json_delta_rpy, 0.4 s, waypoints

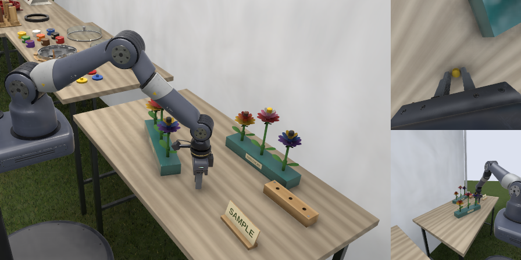R 487 -393 22, 1 0 -100, 51 86 0, 28. Base. Camera -164 -1253 876, 50 70 -51, 83 -55 6

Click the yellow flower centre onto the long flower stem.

{"arm": {"position": {"x": 0.8, "y": 0.0, "z": -0.9}, "grip": 0.00}, "base": {"forward": 0.2, "left": -0.1, "turn_left": 0.0}}
